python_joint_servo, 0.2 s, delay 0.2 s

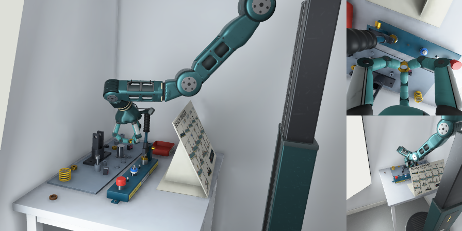R joints -18 31 56 -42 -112 -74, 482 50 136, -14 -11 -98, 14 98 -13, 21, tips 0 -19 136, 15 9 136, -17 10 136. Torso joints 839. Base. Camera 56 1152 563, 23 -94 -25, -96 -25 8
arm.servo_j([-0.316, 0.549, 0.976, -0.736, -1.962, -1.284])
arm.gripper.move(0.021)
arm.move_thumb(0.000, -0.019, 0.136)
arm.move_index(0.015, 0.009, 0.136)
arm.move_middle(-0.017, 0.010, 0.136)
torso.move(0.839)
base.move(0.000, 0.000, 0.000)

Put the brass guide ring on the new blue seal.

arm.servo_j([-0.411, 0.505, 0.909, -0.566, -1.927, -1.008])
arm.gripper.move(0.006)
arm.move_thumb(0.000, -0.014, 0.132)
arm.move_index(0.010, 0.006, 0.133)
arm.move_middle(-0.010, 0.008, 0.132)
